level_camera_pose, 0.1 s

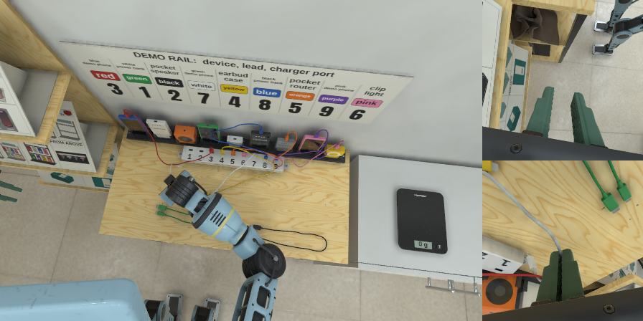R -228 1027 235, -31 91 29, -68 0 -73, 2. L -711 955 190, 40 91 -11, -24 -1 -97, 22. Base. Camera 1123, 0 95 30, 100 0 0
R443757309469591529432500427002 L322739297540591489476499403022 B500500500

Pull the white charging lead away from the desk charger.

R445765307466591525439500421000
